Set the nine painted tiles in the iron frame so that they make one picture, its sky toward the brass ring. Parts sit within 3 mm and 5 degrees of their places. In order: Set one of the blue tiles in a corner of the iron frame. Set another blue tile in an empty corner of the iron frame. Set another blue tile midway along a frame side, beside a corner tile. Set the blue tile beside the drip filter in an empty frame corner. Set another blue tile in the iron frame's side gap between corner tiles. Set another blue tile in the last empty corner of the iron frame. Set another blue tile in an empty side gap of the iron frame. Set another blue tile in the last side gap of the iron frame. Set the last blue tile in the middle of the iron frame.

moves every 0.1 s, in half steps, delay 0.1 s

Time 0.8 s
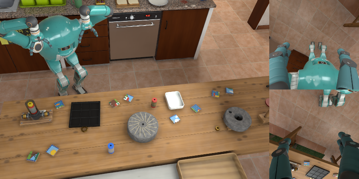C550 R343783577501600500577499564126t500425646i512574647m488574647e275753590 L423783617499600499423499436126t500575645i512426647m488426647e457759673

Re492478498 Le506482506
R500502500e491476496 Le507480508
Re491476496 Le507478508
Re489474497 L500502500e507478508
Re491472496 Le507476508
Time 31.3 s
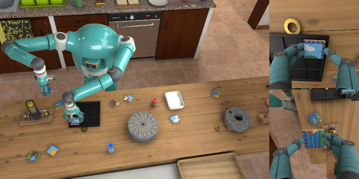C550 R373794490500600500508500400051t500465645i512534647m488534646e315747536 L418826456500600500400500491052t500535646i512466647m488467647e481756493

hold
L500502500t500495499i500504499m500504499
L500504500t500501500i500501500m500501500
Lt500502500i500498500m500498500
L500500500t500503500i500497500m500497500
L500482500500502500500t500503500i500496500m500496500
R503500501 L504458500t500508500i500492500m500492500
R516504500 L524438503500504500500t500509500i500491500m500490500
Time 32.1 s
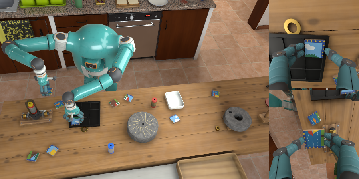C550 R373794490500600500508500400051t500465645i512534647m488534646e315747536 L418824456500600500400500492059t500539646i512463647m488463647e482754493

R533512498 L549428502500508500500
R557522496 L575436504501512502500i500496500
R577532494 L595452507503516501500
R589536492e551516435 L606468505502518499500
R592536492e560514435 L609478506502518499500
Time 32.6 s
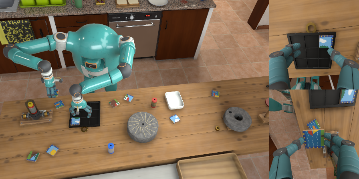C550 R384799489500600500508500400051t500465645i512534647m488534646e320750527 L433809457499600500400499501075t500547645i512455647m488454647e499746493

R593538494 L610484508502518499500
R592540492 L610488508502520499500
R587544493 L610494508500522500500e593488531
R579548495 L610496508500522500500e591494536
R564548496 L610496508502522499500e586502539
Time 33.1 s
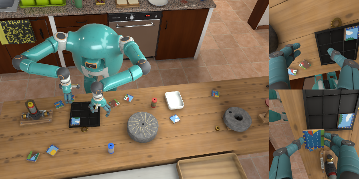C550 R411811487499600500508500400051t500465645i512534647m488534646e342757507 L466805459499600499402500522076t500547645i512454647m488454647e531742500

R549546498 L611498507502524499500e583500546
R529540498 L610502508502524499500
R511530499 L610502508502524499500
R503520501 L610500508502524499500
R500514500 L611500507500524500500
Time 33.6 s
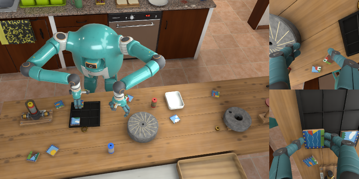C550 R421822487500600500508500400051t500465645i512534647m488534646e348763504 L496805461500600500410500543076t500547645i512454647m488454647e552743514

R500508500 L611500507500524500500
R500504500 L609500506500526500500
L609500506502526499500
L610500508502524499500e533498548
L611502507500522500500e530494550
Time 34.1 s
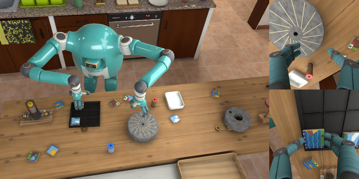C550 R421824487500600500508500400051t500465645i512534647m488534646e348764504 L526805463500600500422500563076t500547645i512454647m488454647e565744529

L611504507500522500500
L610508508500522500500
L610508508500522500500
L610514508499520498500
L608520509499518498500
